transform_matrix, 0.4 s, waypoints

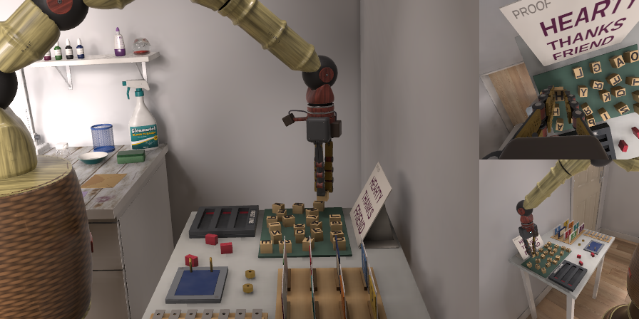R 764 -17 84, 0 0 -100, -60 -80 0, 20. Base. Camera 178 -1300 550, 27 92 -27, 95 -30 -6
matrix: 0.797 -0.604 -0.001 0.764 -0.604 -0.797 -0.001 -0.017 0.000 0.001 -1.000 0.084; gripper: 0.020
base: 0.000 0.000 0.000

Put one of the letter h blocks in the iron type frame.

matrix: 0.894 -0.449 -0.001 0.601 -0.449 -0.894 -0.001 -0.019 -0.001 0.001 -1.000 0.087; gripper: 0.017
